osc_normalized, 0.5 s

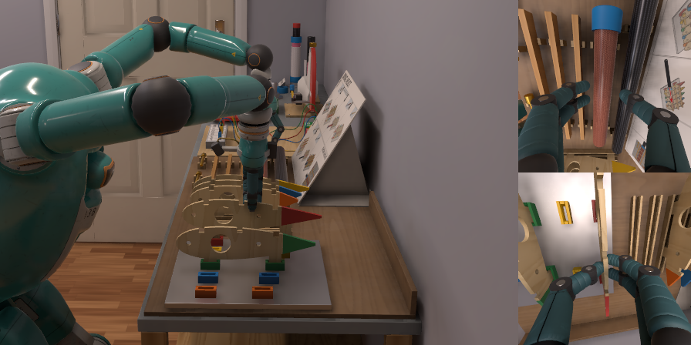R 489 -111 114, -1 13 -99, 1 99 13, 0, tips 0 -8 145, 12 9 146, -12 9 146. L 507 422 95, 3 0 -100, 100 1 3, 42, tips 0 30 146, 12 -29 147, -12 -29 147. Base. Camera 504 -1585 628, 0 96 -29, 100 0 1

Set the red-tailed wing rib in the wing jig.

[0.003, -0.002, -0.071, 0.000, 0.000, 0.000, 1.00, 0.000, -0.008, 0.011, 0.000, 0.000, 0.000, 0.000, 0.000, 0.000, 0.000, 0.000, 0.000, 0.000, 0.000, 0.000, 0.32, 0.000, 0.000, 0.000, 0.000, 0.000, 0.000, 0.000, 0.000, 0.000, 0.000, 0.000, 0.000]
